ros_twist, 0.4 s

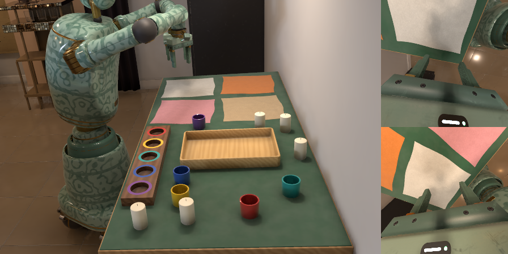R 499 -11 947, -1 0 -100, -72 -69 0, 71. L 454 168 921, -1 0 -100, -100 -2 1, 71. Base. Camera 743 -1730 1467, -12 89 -44, 99 9 -8

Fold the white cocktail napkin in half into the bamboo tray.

right_twist: {linear: {x: 0.020, y: -0.025, z: -0.056}, angular: {x: -0.02, y: 0.01, z: -0.71}}
right_gripper: {position: 0.059}
left_twist: {linear: {x: 0.052, y: -0.011, z: -0.032}, angular: {x: 0.00, y: 0.02, z: 0.02}}
left_gripper: {position: 0.059}
cmd_vel: {linear: {x: 0.000, y: 0.000}, angular: {z: 0.000}}
